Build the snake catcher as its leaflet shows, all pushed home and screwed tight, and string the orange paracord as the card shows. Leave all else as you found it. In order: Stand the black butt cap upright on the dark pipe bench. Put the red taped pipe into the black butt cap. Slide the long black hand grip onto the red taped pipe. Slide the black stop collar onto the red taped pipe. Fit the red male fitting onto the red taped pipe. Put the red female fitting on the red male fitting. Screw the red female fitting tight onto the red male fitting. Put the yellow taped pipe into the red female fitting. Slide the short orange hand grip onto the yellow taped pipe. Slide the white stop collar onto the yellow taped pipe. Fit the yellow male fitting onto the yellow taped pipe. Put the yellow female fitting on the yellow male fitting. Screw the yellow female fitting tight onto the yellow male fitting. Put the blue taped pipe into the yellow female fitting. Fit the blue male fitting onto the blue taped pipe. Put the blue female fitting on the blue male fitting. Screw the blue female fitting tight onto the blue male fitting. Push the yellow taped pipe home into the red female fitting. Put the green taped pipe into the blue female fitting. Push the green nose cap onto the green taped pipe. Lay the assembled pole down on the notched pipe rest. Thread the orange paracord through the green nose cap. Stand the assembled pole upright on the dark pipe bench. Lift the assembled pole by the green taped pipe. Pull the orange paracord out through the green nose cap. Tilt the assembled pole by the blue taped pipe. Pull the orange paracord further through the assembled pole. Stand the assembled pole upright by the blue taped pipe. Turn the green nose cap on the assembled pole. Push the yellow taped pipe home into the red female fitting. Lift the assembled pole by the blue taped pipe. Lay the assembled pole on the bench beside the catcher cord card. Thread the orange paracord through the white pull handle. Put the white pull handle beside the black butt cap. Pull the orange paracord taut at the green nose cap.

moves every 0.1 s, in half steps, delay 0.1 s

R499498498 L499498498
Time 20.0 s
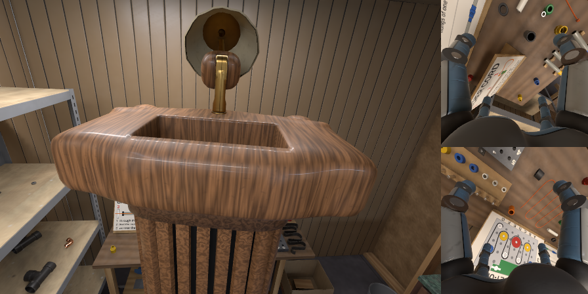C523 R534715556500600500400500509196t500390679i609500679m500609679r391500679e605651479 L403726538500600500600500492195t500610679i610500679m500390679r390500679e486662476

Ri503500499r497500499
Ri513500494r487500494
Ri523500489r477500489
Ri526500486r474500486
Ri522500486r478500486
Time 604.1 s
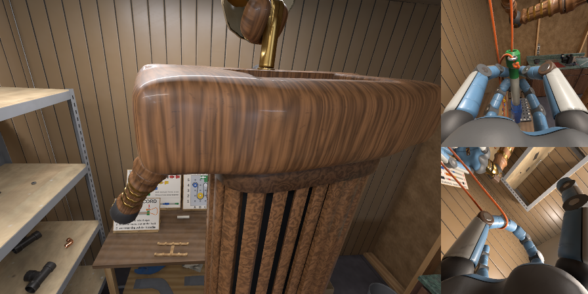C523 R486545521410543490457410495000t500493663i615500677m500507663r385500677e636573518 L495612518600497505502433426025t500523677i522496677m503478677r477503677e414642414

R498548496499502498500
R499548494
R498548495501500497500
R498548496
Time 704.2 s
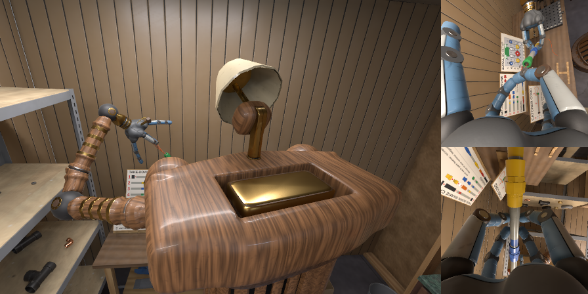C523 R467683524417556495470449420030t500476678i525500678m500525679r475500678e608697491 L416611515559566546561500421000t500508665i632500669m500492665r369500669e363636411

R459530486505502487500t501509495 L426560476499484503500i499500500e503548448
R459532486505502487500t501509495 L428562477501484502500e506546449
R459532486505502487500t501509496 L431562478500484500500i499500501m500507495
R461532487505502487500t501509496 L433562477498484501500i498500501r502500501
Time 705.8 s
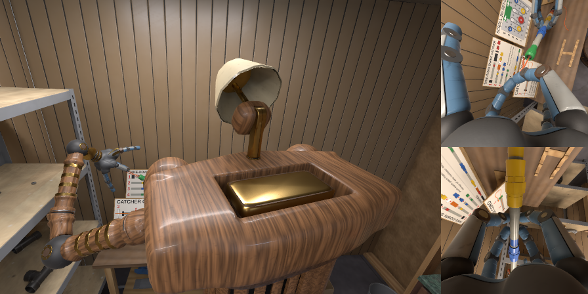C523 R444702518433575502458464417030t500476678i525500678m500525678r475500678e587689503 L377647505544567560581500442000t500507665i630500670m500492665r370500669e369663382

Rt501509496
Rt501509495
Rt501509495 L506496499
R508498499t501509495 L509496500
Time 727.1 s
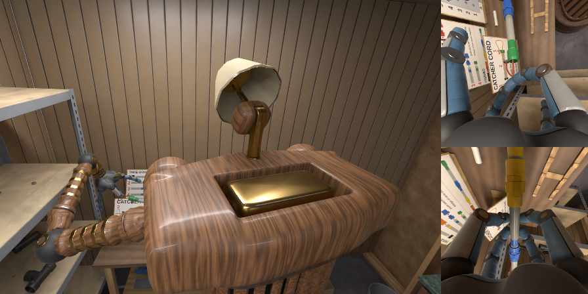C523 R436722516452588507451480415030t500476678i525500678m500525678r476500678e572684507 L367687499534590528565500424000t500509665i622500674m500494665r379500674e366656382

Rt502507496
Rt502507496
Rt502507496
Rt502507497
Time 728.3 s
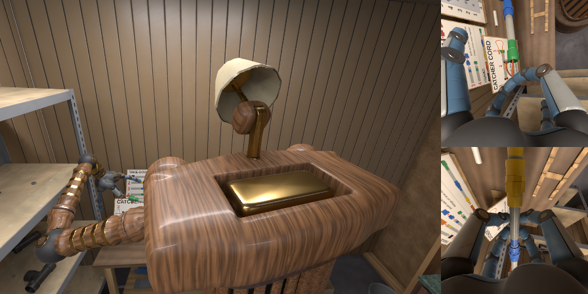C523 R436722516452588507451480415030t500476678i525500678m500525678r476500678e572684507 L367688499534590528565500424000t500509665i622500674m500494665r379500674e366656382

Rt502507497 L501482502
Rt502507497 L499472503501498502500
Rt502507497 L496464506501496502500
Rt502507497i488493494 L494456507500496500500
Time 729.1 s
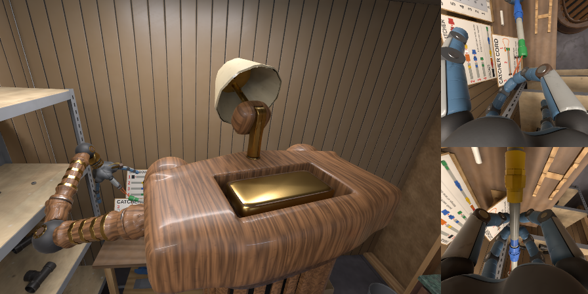C523 R436722516452588507451480415030t500476678i525500678m500525678r476500678e572684507 L364673502532590530568500427000t500509665i621500674m500494665r379500674e363649386

Rt502507497 L492464508500496500500
Rt502507497 L493496503
Rt502507496 L490528498
Rt502507496 L490544493
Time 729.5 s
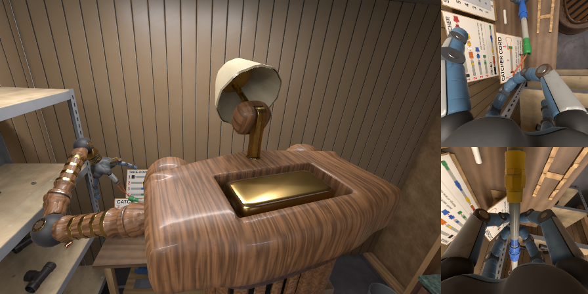C523 R436722516452588507451480415030t500476678i525500678m500525678r475500678e572684507 L361670504532590530569500428000t500509665i621500674m500494665r379500674e362644388

Rt502507497 L495546489
Rt502507497 L502546486501504502500e509526490
Rt502507497 L510544483501506502500e508522488
Rt502507497 L515538480500506500500e508522488
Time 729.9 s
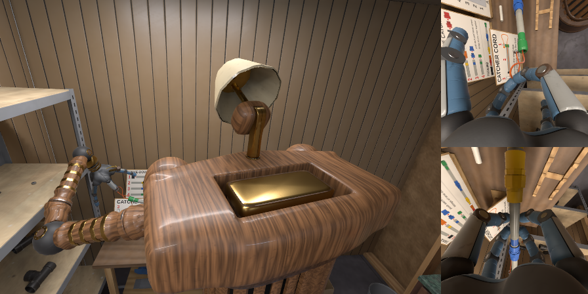C523 R436722516452588507451480415030t500476678i525500678m500525678r476500678e571684507 L360681501532590530568500427000t500509665i621500674m500494665r379500674e364650385

Rt502507497 L517532479500506500500
Rt502507497 L515524485500506500500
Rt502507496 L510516489
Rt502507496 L508508492
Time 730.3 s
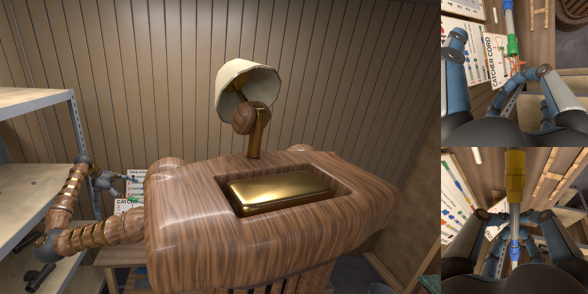C523 R436722516452588507451480415030t500476678i525500678m500525678r476500678e571684507 L363687498533590529565500424000t500509665i621500674m500494665r379500674e366655382

Rt502507496
Rt502507497
Rt502507497
Rt502507497
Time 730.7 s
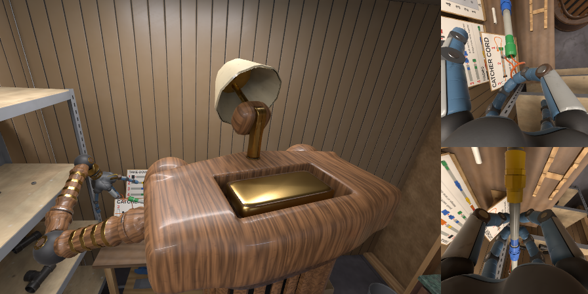C523 R436722516452588507451480415030t500476678i525500678m500525678r476500678e571684507 L363688497533590528565500424000t500509665i621500674m500494665r379500674e366656381

Rt502507497
Rt502507497
Rt502507497
Rt502507496 Lm500507495
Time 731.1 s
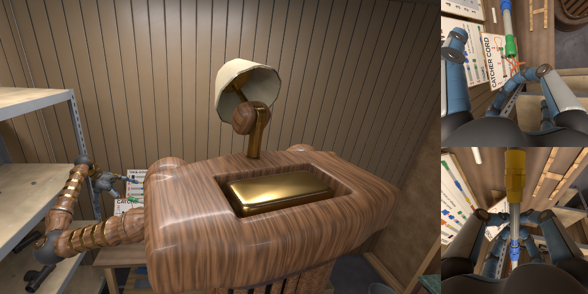C523 R436722516452588507451480415030t500476678i525500678m500525678r476500678e571684507 L363688497533590528565500424000t500509665i621500674m500494665r379500674e366656381

Rt502507496 Lt500500497i507500496m500500496r493500496
Rt502507497 Lt500509498i516500490m500490498r484500490
Rt502507497 Lt500514498i520500486m500484498r484500490
Rt502507497 Lt500513499i516500489m500484499r485500489
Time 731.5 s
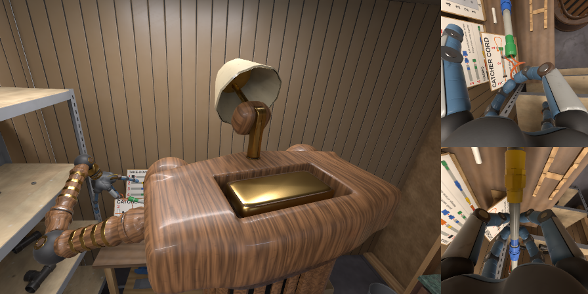C523 R436722516452588507451480415030t500476678i525500678m500525678r476500678e571684507 L363688497533590528565500424005t500514663i631500669m500489663r369500669e366656381

Rt502507497 Li511500491m500489500r489500492
Rt502507497 Lt500503500i506500495m500496500r492500493
Rt502507497 Lr495500496
Rt502507496
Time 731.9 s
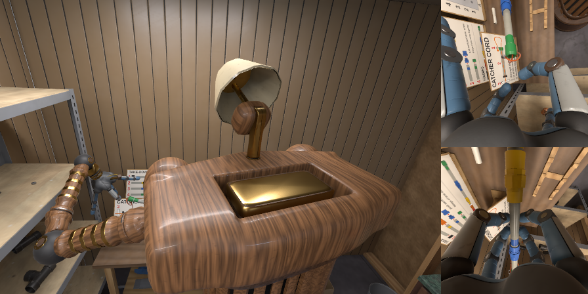C523 R436722516452588507451480415030t500476678i525500678m500525678r476500678e571684507 L363688497533590528565500424029t500524662i643500661m500476663r355500659e366656381

Rt502507496 Lt500499500
Rt502507496 Lr496500496
Rt502507497
Rt502507497
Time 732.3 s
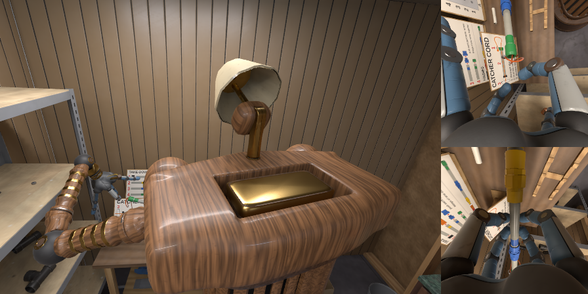C523 R436722516452588507451480415030t500476678i525500678m500525678r476500678e571684507 L363688497533590528565500424028t500524662i642500661m500476662r357500660e366656381

Rt502507497 Lr496500496
Rt502507497
Rt502507497
Rt502507497
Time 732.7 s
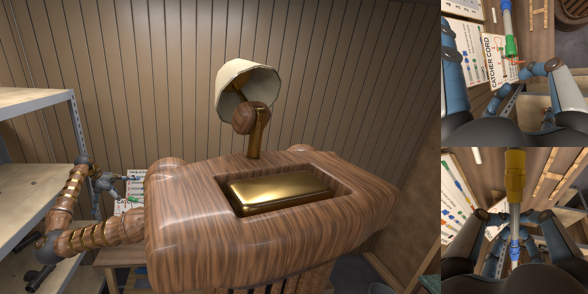C523 R436722516452588507451480415030t500476678i525500678m500525678r476500678e571684507 L363688497533590528565500424027t500523662i642500661m500476662r357500660e366656381

Rt502507497
Rt502507496
Rt502507496
Rt502507496
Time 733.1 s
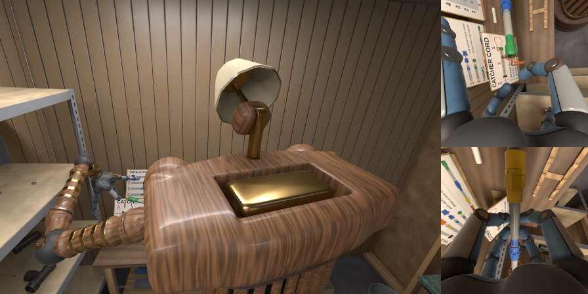C523 R436722516452588507451480415030t500476678i525500678m500525678r476500678e571684507 L363688497533590528565500424027t500523662i642500661m500476662r357500660e366656381

Rt502507497
Rt502507497
Rt502507497
Rt502507497
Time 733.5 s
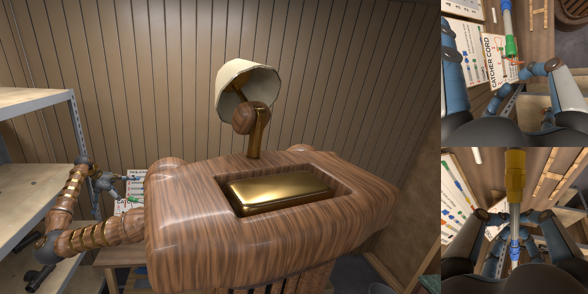C523 R436722516452588507451480415030t500476678i525500678m500525678r476500678e571684507 L363688497533590528565500424027t500523662i642500661m500476662r357500660e366656381

Rt502507497
Rt502507497
Rt502507497 Lr497500497
Rt502507496 L505496496503498501500
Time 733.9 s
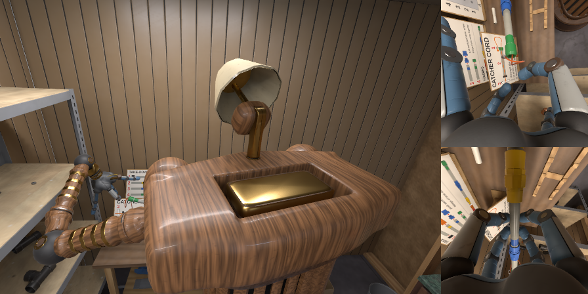C523 R436722516452588507451480415030t500476678i525500678m500525678r476500678e571684507 L363688497533590528565500424027t500523662i642500661m500476662r357500660e366656381

Rt502507496 L506496489504494500500t500498499i502500498m500503498r499500499
Rt502507496 L508494479506490499500t500498500i504500497m500502500r497500497
Rt502507497 L510492469511484500500t500499500m500501500
Rt502507497 L512492464513480499500t500498499i501500499m500503498r499500499
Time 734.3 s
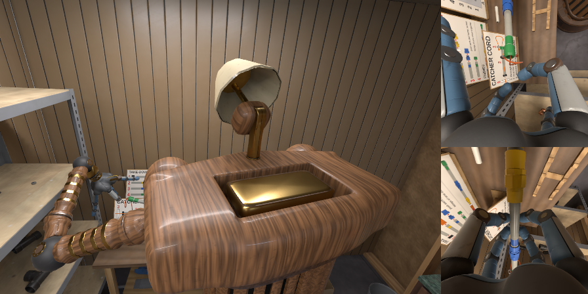C523 R436722516452588507451480415030t500476677i525500678m500525678r476500678e571684507 L364688495532589534569503428024t500522662i643500660m500478662r358500661e367659377

Rt502507497 L512492464513476499500t500501500i502500498m500500501r496500496
Rt502507497 L514496467514476498500t500499499i499500501m500502499r497500497e533542446
Rt502507497 L513502475515478500500t500499501i502500498m500500502r495500495
Rt502507497 L514506483515478500500t500499500i500501500m500501499r495500496
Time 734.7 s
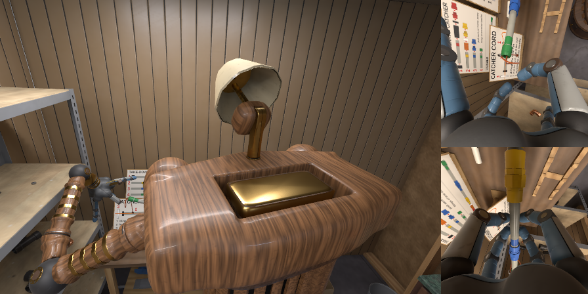C523 R436722516452588507451480415030t500476678i525500678m500525678r476500678e571684507 L365687488525584548581509442023t500521662i645500659m500479662r360500663e374668363

Rt502507497 L516510493514476498500t500498499i496500503m500504498r498500498
Rt502507496 L514516502514476498500t500500501i500500499m500501500r495500495
Rt502507496 L514520511514476498500t500499499i498500502m500503499r498500498
Rt502507496 L515522515513478501500t500500501i503500497m500499502r494500495
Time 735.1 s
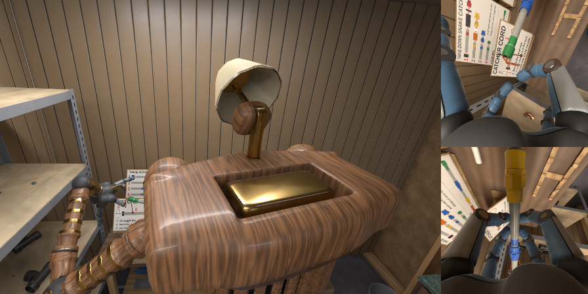C523 R436722516452588507451480415030t500476678i525500678m500525678r476500678e571684507 L367690488516578561590514459019t500520662i643500660m500481661r360500663e384680356

Rt502507497 L515524515513480501500t500499500i501500500m500501500r495500496
Rt502507497 L512518512511482500500t500501501i502500498m500498501r494500495e541540499
Rt502507497 L510512509508486499500t500500501m500499501e527526501
Rt502507497 L506506504504492500500
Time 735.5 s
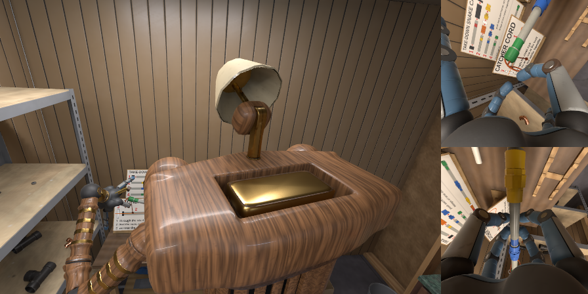C523 R436722516452588507451480415030t500476678i525500678m500525678r476500678e571684507 L370695491506572569595516474019t500520662i645500658m500481662r355500659e395692355

Rt502507497 L505502502
Rt502507497
Rt502507496
Rt502507496
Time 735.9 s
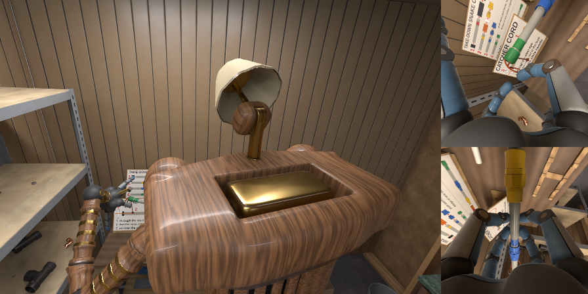C523 R436722516452588507451480415030t500476678i525500678m500525678r476500678e571684507 L370696492505571570596517477020t500520663i646500657m500480663r355500658e397694355

Rt502507496
Rt502507497
Rt502507497
Rt502507497
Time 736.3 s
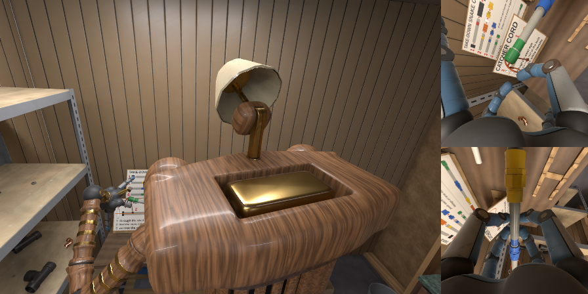C523 R436722516452588507451480415030t500476678i525500678m500525678r476500678e571684507 L370696492505571570596517477020t500520663i646500657m500480663r355500658e397694355

Rt502507497
Rt502507497
Rt502507497 L502500499
Rt502507496 L503502503
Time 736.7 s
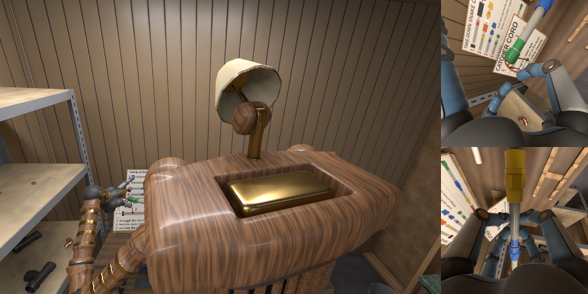C523 R436722516452588507451480415030t500476678i525500678m500525678r476500678e571684507 L370696492505571570596517477020t500520663i646500657m500480663r355500658e397694355

Rt502507496 L505506506
Rt502507497 L505510511
Rt502507497 L504512514
Rt502507497 L505514515
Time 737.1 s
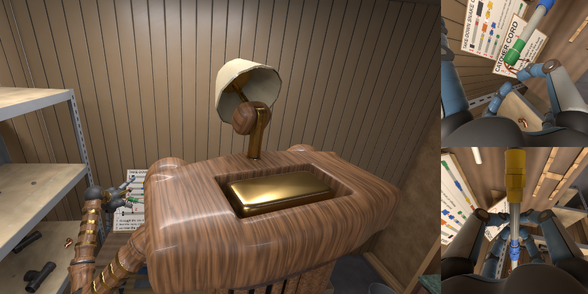C523 R436722516452588507451480415030t500476678i525500678m500525678r476500678e571684507 L370698495505571570596516477020t500520663i646500657m500480663r355500658e397695357

Rt502507497 L503516516
Rt502507497 L503516516
Rt502507497m493487494 L505514515
Rt502507496i489493494 L505514515
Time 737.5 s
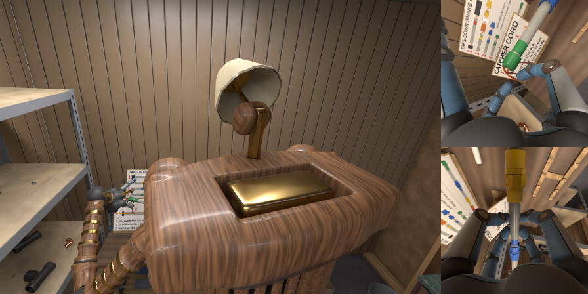C523 R436722516452588507451480415030t500476678i525500678m500525678r476500678e571684507 L370702498505571570596516477020t500520663i646500657m500480663r355500658e398696359

Rt502507496 L505510511
Rt502507496 L503506507
Rt502507497 L503502503
Rt502507497
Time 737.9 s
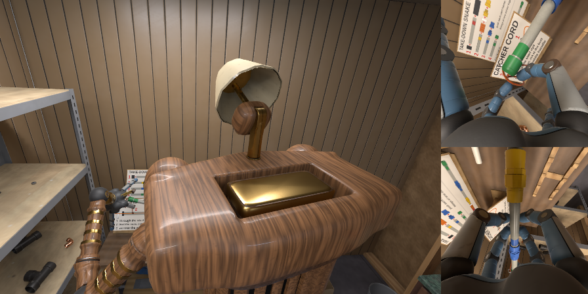C523 R436722516452588507451480415030t500476677i525500678m500525679r476500678e571684507 L370705501505571570596516477020t500520663i646500657m500480663r355500658e398696361

Rt502507497 L504498498
Rt502507497
Rt502507497
Rt502507497
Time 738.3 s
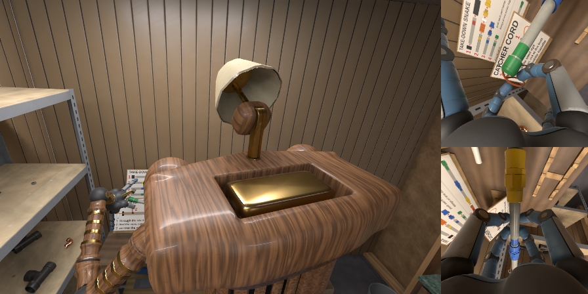C523 R436722516452588507451480415030t500476678i525500678m500525679r476500678e571684507 L370705501505571570596517477020t500520663i646500657m500480663r355500658e398697361

Rt502507497
Rt502507497
Rt502507497
Rt502507497m493487493
Rt502507497 Lt500495500m500505500
Rt502507497i489493495
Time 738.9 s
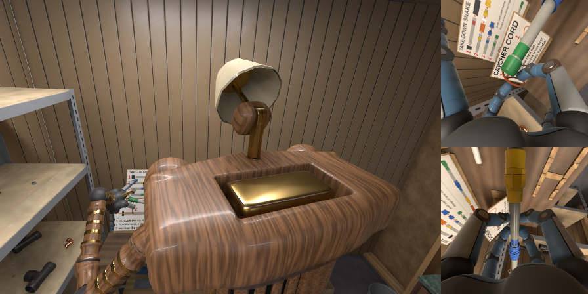C523 R436722516452588507451480415030t500476678i525500678m500525679r476500678e571684507 L370705501505571570596517477020t500520663i646500657m500480663r355500658e398697361

Rt502507496r513507493 Lt500495500m500505500
Rt502507496 Lt500495500m500505500
Rt502507496 Lt500495500m500505500
Rt502507497r512507494 Lt500495500m500505500
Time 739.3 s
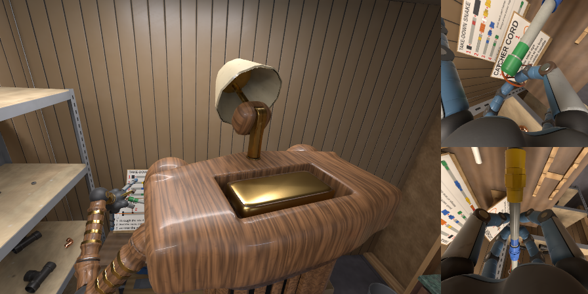C523 R436722516452588507451480415030t500476678i525500678m501525679r476500678e571684507 L370705501505571570596517477005t500512663i646500657m500487663r355500658e398697361

Rt502507497 Lt500495500m500506500
Rt502507497 Lt500495500m500506500
Rt502507497 Lt500498498i498500502m500504497r500499500
Rt502507497 Lt500497497i494500505m500505496r504500503
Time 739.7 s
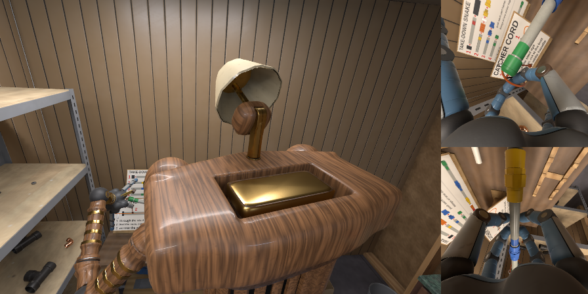C523 R436722516452588507451480415030t500476678i525500678m500525679r476500678e571684507 L370705501505571570596517477000t500508664i646500657m500491665r355500658e398697361

Rt502507497 Lt500497497i492500506m500505496r505500504
Rt502507496 Li492500506r505500504
Rt502507496 Lt500497499i494500505
Rt502507496 Li496500503m500504498r499500499
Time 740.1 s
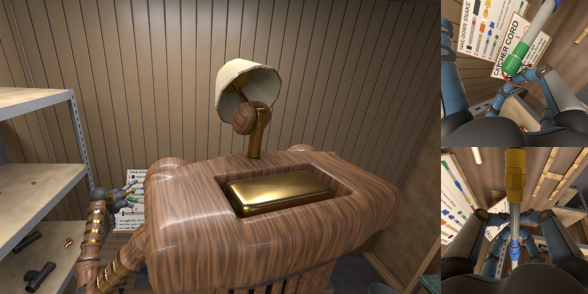C523 R436722516452588507451480415030t500476678i525500678m501525679r476500678e571684507 L370705501505571570596517477000t500508663i638500664m500492663r364500666e398697361

Rt502507497 Li495500504m500504497
Rt502507497 Lt500498498m500504497
Rt502507497 Li497500502
Rt502507497 Lm500503497
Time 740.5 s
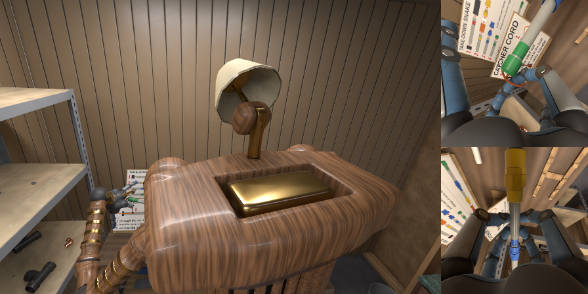C523 R436722516452588507451480415030t500476678i525500678m501525679r476500678e571684507 L370705501505571570596517477000t500507663i633500668m500492664r366500668e398697361

Rt502507497 Li499500501
Rt502507497 L501496497t500499498
Rt502507497 L494490496
Rt502507496 L485484496501502502500
Rt502507496 L476480495e478478499
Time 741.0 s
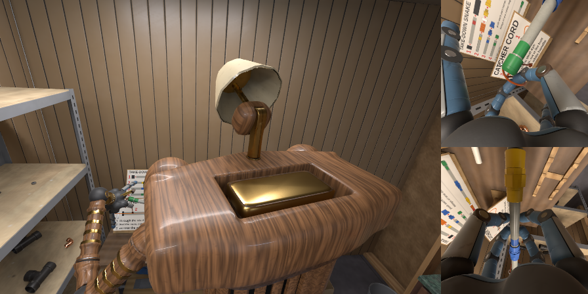C523 R436722516452588507451480415030t500476678i525500678m501525679r476500678e571684507 L369704501505571570596517477000t500508662i632500668m500492663r366500668e398696361

R504496498t502507496 L469472494503502503500t500497498m500504497e472474497
R504494500t502507497 L464466494504502505500t500496498i497500501m500506496r498500499
R506492499t502507497 L469462494504504505500i495500503r501500501
R509488500499500503500t502507497 L475456498504504505500t500496498i493500504m500507496r502500502
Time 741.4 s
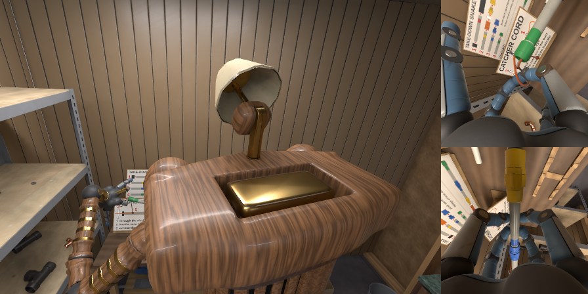C523 R436722516452588507451480415030t500476678i525500678m501525679r476500678e571684507 L362699500505570571595519475000t500508662i631500669m500492663r366500668e393691360

R511488500498500505500t502507497i488494494 L485454500504504505500i492500505r504500503
R512484501t502507497 L495452502504504505500t500496497i492500504
R513482501500500504500t502507497 L502450505505506506500t500495497i493500503r502500501e476474506
R513480501498500505500t502507497 L508446508506506508500i495500502e474472505
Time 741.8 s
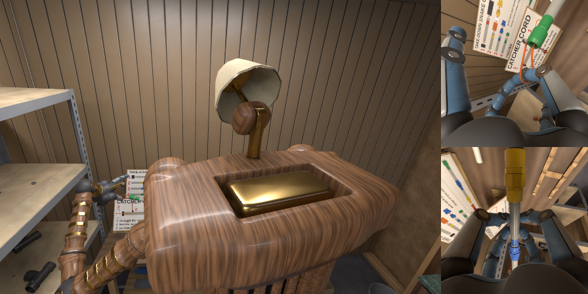C523 R437720517450587506451478415030t500476678i525500678m501525679r476500678e574684507 L358689501505568573593523473000t500507663i622500674m500492663r369500670e388687361

R516478502498500505500t502507496 L512442508506506508500i496500502m500507495
R519476503499500507500t502507496 L513438510506508508500r503500502
R521474502499500507500t502507496 L517434510506508508500r505500503
R521474504497500508500t502507497 L519432509506508508500
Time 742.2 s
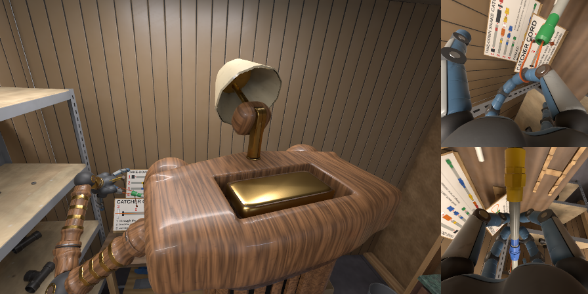C523 R440715517447585505452475416030t500476678i525500678m501525679r476500678e578686507 L359677503505565576590530469000t500507663i617500677m500492663r371500671e383681362

R522472505498500510500t502507497 L522432510509508509500i499500500r502500501e476470511
R524470505498500510500t502507497 L525430511509508509500r502500501e476468511
R526470504497500508500t502507497 L527426507509508509500r502500501e477468512
R527470506498500510500t502507497 L530426508509510509500
